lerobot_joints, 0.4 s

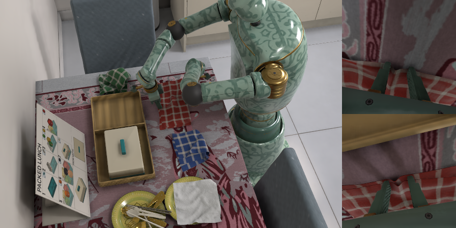R joints 79 9 -83 66 117 -111 -88, 509 -35 16, -24 1 -97, 0 -100 -1, 33. L joints 98 -1 -117 107 -136 82 92, 371 -40 14, 18 0 -98, 0 100 0, 33. Torso joints 248. Base. Camera 676 1277 1629, -10 -61 -79, -98 19 -1
{"right_j1.pos": 79.1, "right_j2.pos": 9.1, "right_j3.pos": -83.2, "right_j4.pos": 66.4, "right_j5.pos": 116.5, "right_j6.pos": -111.0, "right_j7.pos": -87.5, "right_grip.pos": 30, "left_j1.pos": 98.2, "left_j2.pos": -0.7, "left_j3.pos": -117.0, "left_j4.pos": 107.2, "left_j5.pos": -136.0, "left_j6.pos": 82.3, "left_j7.pos": 91.5, "left_grip.pos": 30, "t1.pos": 248.1, "forward.pos": 0.0, "left.pos": 0.0, "turn_left.pos": 0.0}

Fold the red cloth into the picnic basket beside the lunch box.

{"right_j1.pos": 78.9, "right_j2.pos": 9.0, "right_j3.pos": -83.3, "right_j4.pos": 66.4, "right_j5.pos": 116.2, "right_j6.pos": -110.8, "right_j7.pos": -87.5, "right_grip.pos": 20, "left_j1.pos": 97.9, "left_j2.pos": -0.4, "left_j3.pos": -117.2, "left_j4.pos": 107.3, "left_j5.pos": -136.4, "left_j6.pos": 81.9, "left_j7.pos": 91.7, "left_grip.pos": 21, "t1.pos": 247.7, "forward.pos": 0.0, "left.pos": -0.2, "turn_left.pos": 0.0}
